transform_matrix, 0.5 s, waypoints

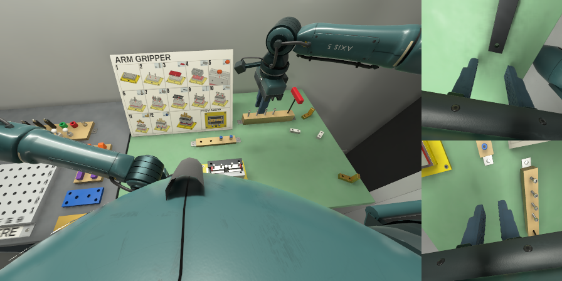R 479 -209 182, 0 0 -100, 100 0 0, 20. L 256 110 32, 0 0 -100, -100 -10 0, 40. Base. Head -6 55. Camera 101 -7 559, 57 -6 -82, -11 -99 0
right matrix: 0.003 1.000 0.002 0.479 1.000 -0.003 0.000 -0.209 0.000 0.002 -1.000 0.182; gripper: 0.020
left matrix: 0.098 -0.995 -0.001 0.256 -0.995 -0.098 0.004 0.110 -0.004 0.000 -1.000 0.032; gripper: 0.040
base: 0.000 0.000 0.000
head: -0.108 0.958

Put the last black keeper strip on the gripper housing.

right matrix: 0.003 1.000 -0.004 0.479 1.000 -0.003 0.005 -0.209 0.005 -0.004 -1.000 0.182
left matrix: 0.114 -0.993 -0.002 0.257 -0.993 -0.114 0.004 0.092 -0.004 0.001 -1.000 0.013
head: -0.108 0.957
